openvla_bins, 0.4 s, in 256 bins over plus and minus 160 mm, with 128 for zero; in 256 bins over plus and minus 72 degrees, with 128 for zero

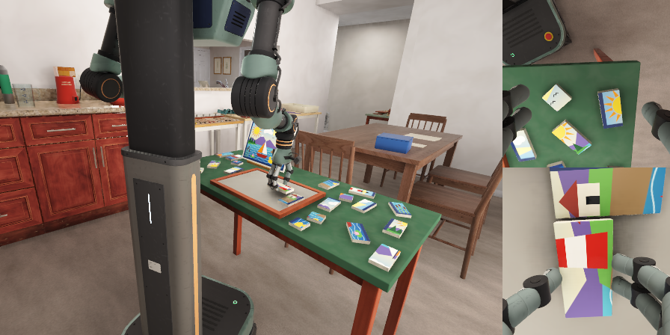R 111 66 1001, -5 95 32, -72 19 -67, 44, tips 0 -31 145, 12 30 146, -12 30 146. L -341 -163 1179, -5 95 32, -63 -28 73, 103, tips 0 61 145, 12 -59 147, -12 -59 147. Base. Camera 422, 5 -95 -32

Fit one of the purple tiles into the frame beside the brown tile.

128 133 131 128 128 128 59 128 128 128 128 128 128 128 128 128 128 128 128 128 128 128 210 128 128 128 128 128 128 128 128 128 128 128 128
